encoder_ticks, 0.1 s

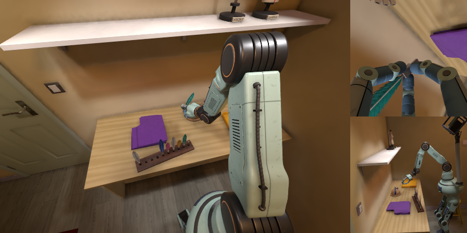R joints 20 33 126 -36 -41 -82, 554 -112 231, 80 10 -59, -18 98 -7, 9, tips 0 -13 146, 10 5 145, -12 6 146. Torso joints 304. Base. Camera 42 179 834, 60 -26 -76, -40 -92 0
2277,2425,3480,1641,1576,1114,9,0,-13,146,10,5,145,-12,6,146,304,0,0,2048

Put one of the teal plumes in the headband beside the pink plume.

2346,2481,3401,1525,1570,1191,0,-1,-2,140,8,4,144,-3,-6,139,304,0,0,2048
